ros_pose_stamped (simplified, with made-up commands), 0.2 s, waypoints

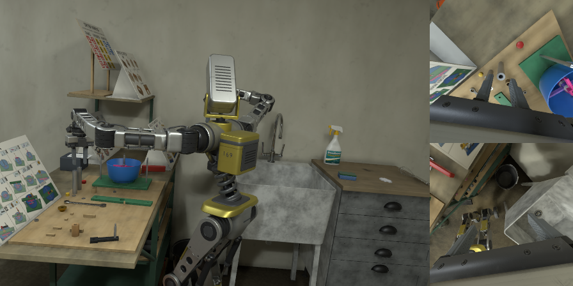R 308 -349 298, 0 0 -100, 0 -100 0, 110. L 534 361 145, 0 0 -100, -30 -95 0, 35. Base. Camera -757 1244 580, 54 -82 -20, -82 -56 9
right_pose: {position: {x: 0.3080, y: -0.3487, z: 0.2979}, orientation: {x: 1.000, y: 0.000, z: 0.000, w: 0.000}}
right_gripper: {position: 0.1100}
left_pose: {position: {x: 0.5343, y: 0.3614, z: 0.1445}, orientation: {x: 0.988, y: -0.151, z: 0.000, w: 0.002}}
left_gripper: {position: 0.0347}
base: {forward: 0.0000, left: 0.0000, turn_left: 0.000}

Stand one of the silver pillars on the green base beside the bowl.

left_pose: {position: {x: 0.5343, y: 0.3614, z: 0.1255}, orientation: {x: 0.988, y: -0.151, z: 0.000, w: 0.002}}
base: {forward: 0.0001, left: 0.0000, turn_left: 0.000}
